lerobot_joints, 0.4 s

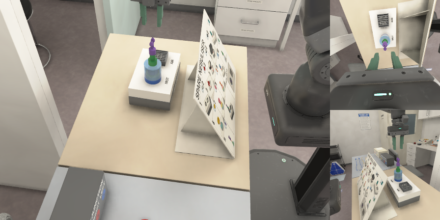R joints 5 31 74 0 75 94, 569 -109 1129, 0 0 -100, -99 16 0, 35. Torso joints 524. Base. Camera 511 755 1737, 1 -65 -76, -100 -3 1
{"j1.pos": 5.0, "j2.pos": 31.5, "j3.pos": 74.0, "j4.pos": 0.2, "j5.pos": 74.5, "j6.pos": 94.4, "grip.pos": 32, "t1.pos": 524.0, "forward.pos": 0.0, "left.pos": 0.0, "turn_left.pos": 0.0}

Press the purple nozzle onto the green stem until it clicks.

{"done": true}
